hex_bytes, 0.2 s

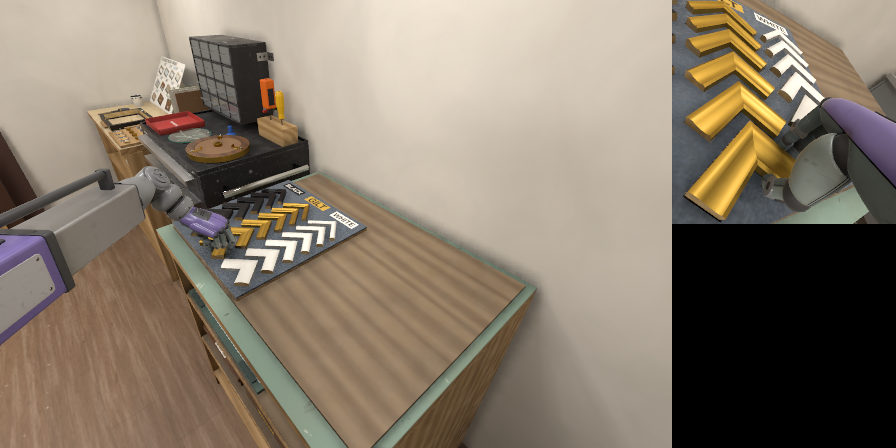R -305 551 691, 2 100 3, 100 -2 1, 30, tips 17 25 123, 21 71 124, 3 69 124, -8 31 78, -18 32 70. Base. Camera 590, 0 57 82, 100 -1 0

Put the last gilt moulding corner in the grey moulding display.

801801809800800800D807E970584C80484180A7FD830804800800800800800800800800800
